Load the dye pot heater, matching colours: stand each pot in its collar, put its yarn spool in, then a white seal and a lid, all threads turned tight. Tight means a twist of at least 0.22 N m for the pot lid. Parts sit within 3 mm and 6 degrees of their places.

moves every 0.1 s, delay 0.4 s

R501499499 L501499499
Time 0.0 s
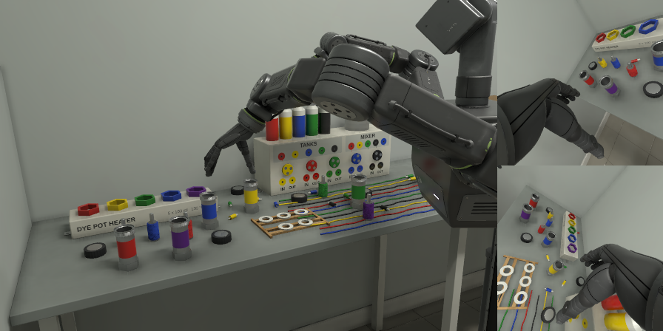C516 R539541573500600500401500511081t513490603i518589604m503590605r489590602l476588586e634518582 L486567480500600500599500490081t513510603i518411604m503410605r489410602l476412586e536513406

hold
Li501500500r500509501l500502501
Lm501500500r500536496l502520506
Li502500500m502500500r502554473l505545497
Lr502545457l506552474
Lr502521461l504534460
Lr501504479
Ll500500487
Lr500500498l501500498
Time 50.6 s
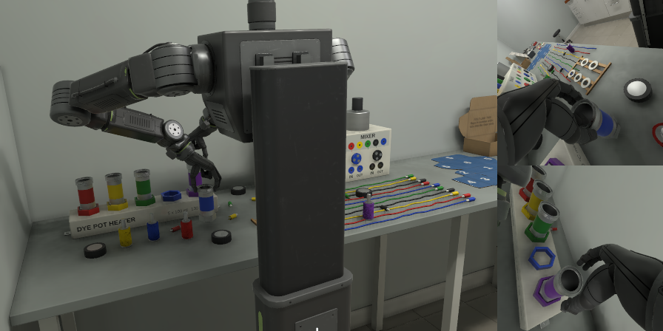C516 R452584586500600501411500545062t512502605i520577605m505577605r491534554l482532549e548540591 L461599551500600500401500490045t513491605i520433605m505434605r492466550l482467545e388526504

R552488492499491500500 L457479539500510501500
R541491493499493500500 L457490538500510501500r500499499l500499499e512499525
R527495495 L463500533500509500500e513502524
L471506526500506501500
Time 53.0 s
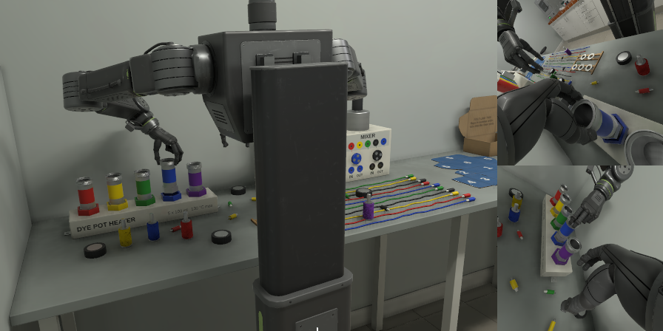C516 R486573583500600500404500526062t512502605i520577605m505576605r491534556l482533550e583529589 L429585578500600501401500514045t512491605i520433605m505434605r492465547l482465542e392520515

R500499499 L501505498
L501505499
L500505499
L500505499
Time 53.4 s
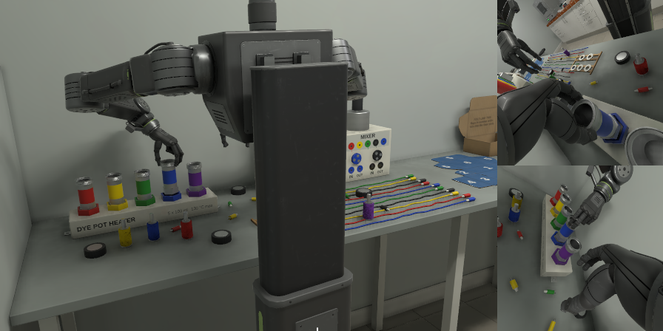C516 R486573583500600500404500526062t512502605i520577605m505576605r491534556l482533550e583529589 L429586579500600500401500516045t512491605i520433605m505434605r492465547l482465542e393521516

L501505498
L501504498
L501503498
L501501499
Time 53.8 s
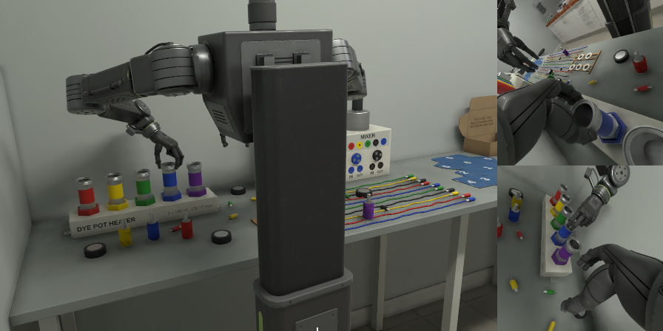C516 R486573583500600500404500526062t512502605i520577605m505576605r491534556l482533550e583529589 L429589579500600500401500517045t512491605i520433605m505434605r492465547l482465542e393523516

hold
hold
hold
Ri499501500
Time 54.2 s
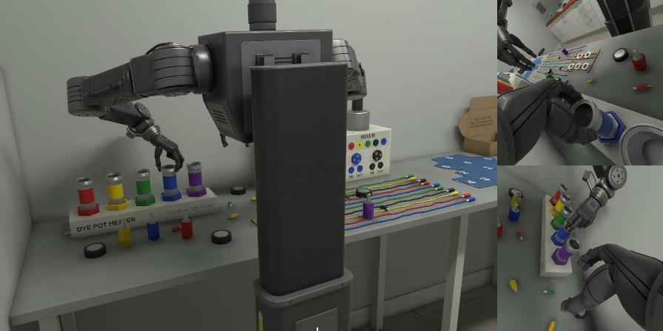C516 R486573583500600500404500526062t512502605i520577605m505576605r491534556l482533550e583529589 L429591579500600500401500517045t512491605i520433605m505434605r492465547l482465542e393524516

Rt500497500i498504501m499490499
Rt500493500i495508500m499473486
Rt500489499i494510499m500463467
Rt501490498i495508498m501472462
hold
Rt500497499m501497488
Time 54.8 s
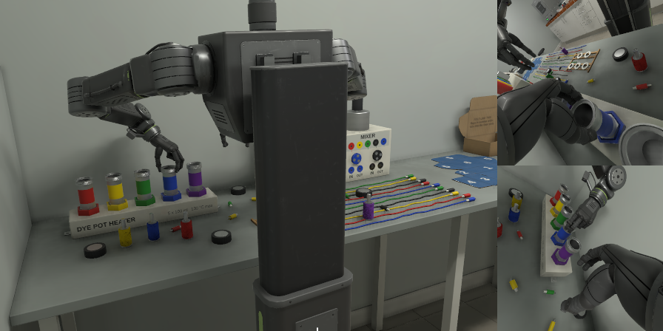C516 R486573583500600500404500526062t512502605i520577605m505576605r491534556l482533550e583529589 L429591579500600500401500517045t512491605i520433605m505434605r492465547l482465542e394524516

Rm500499495
hold
Rt500510501i499494501 L500499499t500489499i500505500m500506499
Rt500516502i499489502 Lt500499500i500501500m500501500
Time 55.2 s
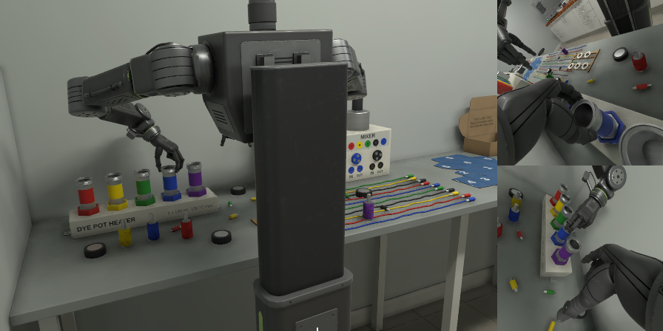C516 R486573583500600500404500526060t513491604i514589604m505538570r491534556l482533550e583529589 L429591579500600500401500517045t512491605i520433605m505434605r492465547l482465542e394524516

R506499500500498500500t500516501i500489501 L501495498t500501500i500499500m500499500
R514499502500495500500t500512500i500488500 L501487497t500501500i500498500m500498500
R527499506500491500500t500511500i500488500 L503480492500499500500t500502500i500498500m500498500
R543499510500486500500t500513500i500488500 L506476482500497500500t500502500i500497500m500497500e488485485
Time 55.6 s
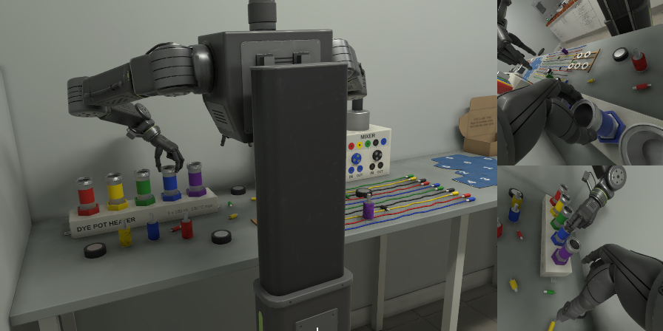C516 R486573583500600500404500526054t513494604i513586605m505537562r491534556l482533550e583529589 L429591579500600500401500517045t513491605i520433605m505433606r492465547l482465542e394524516

R556499513500482500500t500512500i500488500 L512483468500494500500t500507500i500492500m500492500r500500501l500501503
R564499515500479500500t500502500i500494500 L517497453500492500500t500505500r500501505
R567500516500478500500t500503499i500494499r500500499l500500499 L520512442499491500500t500503500l501502505
R567501517500477500500t500499500i500498500r500499500l501500500 L521522438499490500500r500501503l500501503e484504457
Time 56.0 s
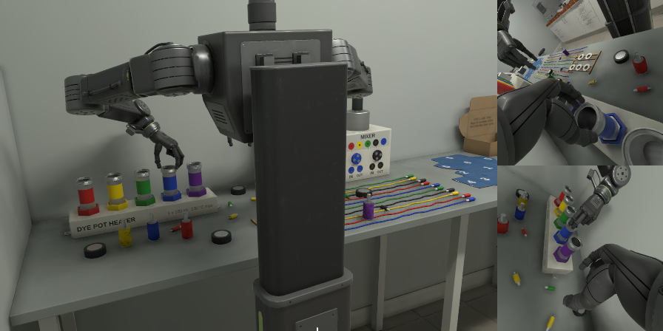C516 R491573585500600500402500520030t513511605i513570605m505537562r491534556l482533550e587528588 L429587578500600500401500516050t512494605i520431606m505431606r492465547l482465542e393523515

R567503517499477500500t500501500 L521528437499490499500r500500502l500500502e487505458
R568504518499476500500t500508499i501492499m500500499r500500499l500500499 L521531439500490499500r500500502l500500501e490506460
R568506517499476500500t500502500i500498500m500500501r501500500l500499500 L521532440499490499500l500500501e493508463
R568508517500476500500t500504499i500496499m500500501l500499500 L520532443500491499500r500500502l500500501
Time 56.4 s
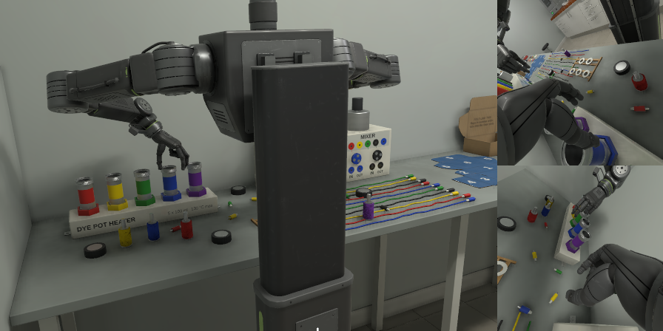C516 R512573590500600501400500496018t513518604i513561605m505537562r491534555l482533550e605520577 L435587563499600500400499507062t512499605i520423606m505424606r492466552l482466547e387520504

R568511516500477499500t501509498i501491498m500500498r500500499l500500499 L518528450499492499500l500500501
R567514516500477499500t500502500i500498500m500500499r499500500l500501500 L514522460500494500500
R561523515499479499500t501507499i501493499m500500498r499500499l500501499 L509514474500496500500r500500501
R549537512499483499500t499494501i499506501m500500502r500500501l500500501 L505508486500498500500l501500501
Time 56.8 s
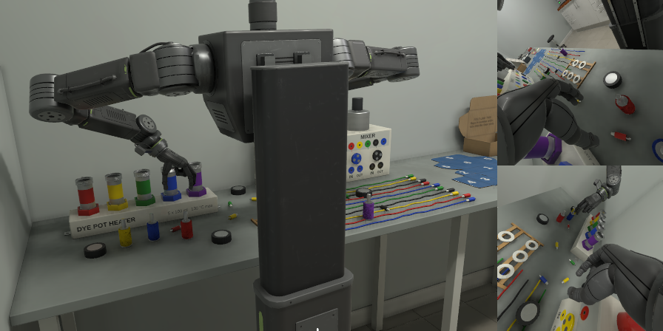C516 R535575597499600500405499469012t513522604i513557605m505536562r492534555l482533550e615514567 L443597543499600500400499495063t512499605i520423606m505424606r492466554l482467548e383521490

R534551508499488499500i499505501
R519559504
R508556500 Ll500501501
R502545498
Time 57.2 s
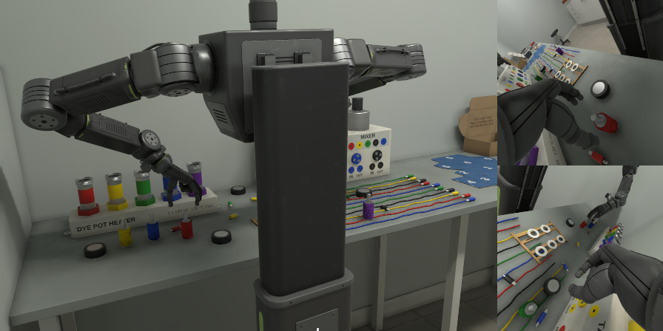C516 R556581603499600500416499446004t513527603i514552604m505536561r491534555l482533549e618513563 L448604530500600500401500488063t512499605i520423606m505424606r492466555l482467549e383524481

R500529498501499499500
R500515498
hold
hold
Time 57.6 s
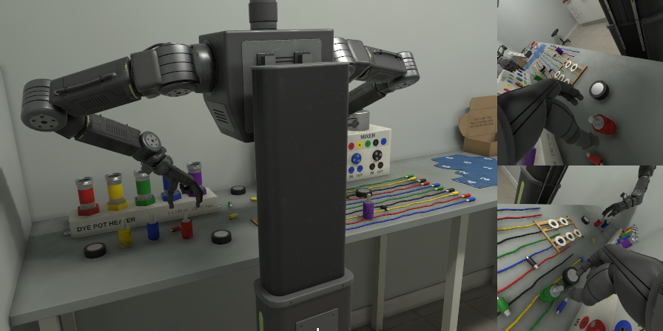C516 R563599606499600499420498440013t512521604i513557605m505536563r492534555l482533550e614519567 L448605530500600500401500488063t512499605i520423606m505424606r492466555l482467550e383525481

R499499499
hold
hold
hold
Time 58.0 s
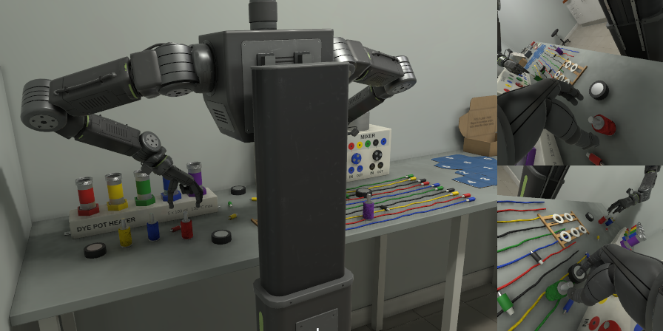C516 R563605605500600499420499439013t512521604i513557605m505536563r492534555l482533550e612522569 L448605530500600500401500488063t512499605i520423606m505424606r492466555l482467551e383525481

L499500498
R499499499
Re499497502
L499500499
R500499499
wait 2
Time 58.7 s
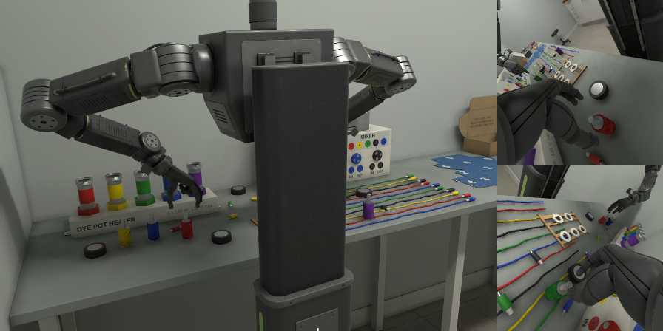C516 R563605605500600500420500439013t512521604i513557605m505536563r492534555l482533550e612522569 L448605530500600500401500488063t512499605i520423606m505424606r492466555l482467551e383525481

Li499500500
Lt500501500i498498500m500504499
Lt500505500i496494500m499519492
Lt501509499i495490499m499533477
Lt500510498i494490498m500533466
Lm502521466
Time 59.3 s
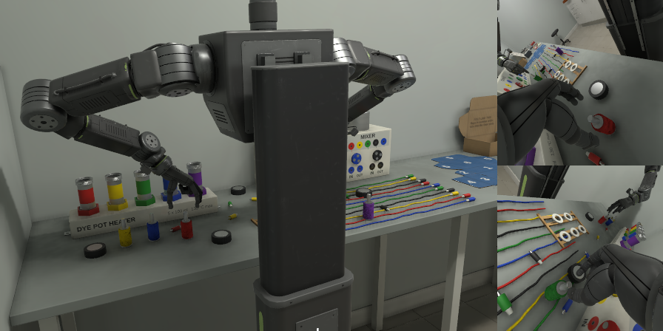C516 R563605606500600500420500439013t512521604i513557605m505536563r492534555l482533550e612521569 L447605530500600500401500488063t512499605i520423606m505424606r492466555l482467551e383525481

Lt500504499m502508479
Lm500502491
Lm500500497
hold
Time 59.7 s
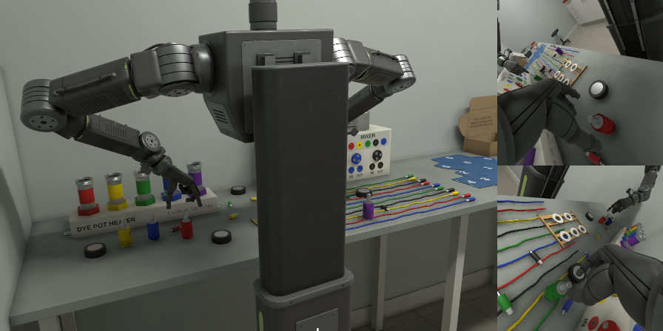C516 R563605605500600500420500439013t512521604i513557605m505536563r492534555l482533550e612521569 L447605530500600500401500488059t513506604i515413605m503455584r492466555l482467551e383525481

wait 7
R499503499 L501503499t500491502i500508502
R499507499500501500500 L501507499t500486502i500514502
R499511499 L501511499t500484501i500516501
R500513499 L500513499t500488500i500512500
R500513499501500500500 L500513499t500491500i500510500
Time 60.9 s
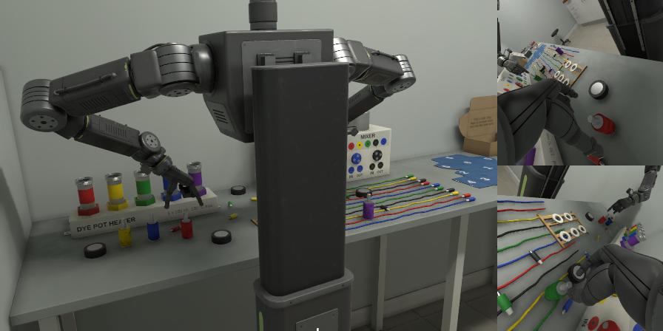C516 R563605605500600500420500439013t512521604i513557605m505536563r492534555l482533550e612521569 L447605530500600500401500488061t513510603i513411604m505463563r492466555l482467551e383525481

R500511499 L500511499t500489500i500512500
Lt500488500i500512500
R500502499 Lt500490500i500505500
Lt500499500i500502500
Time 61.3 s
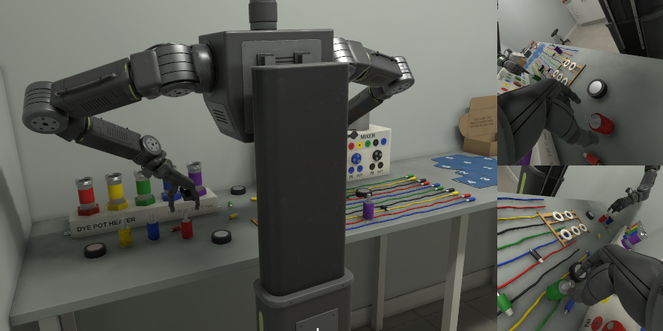C516 R562608606500600499420499440013t512521604i513557605m505536563r492534555l482533550e611523570 L448608530500600500401500488037t513494605i513427605m505463563r492466555l482467551e383526482

Lt500497499i500508499m500500499r500500499l500500499
Lt500499500i500503500m500500499r500501500
Lt500494499i500505499
Rt500504500i500496500 Lt500499500i500501500m500500501
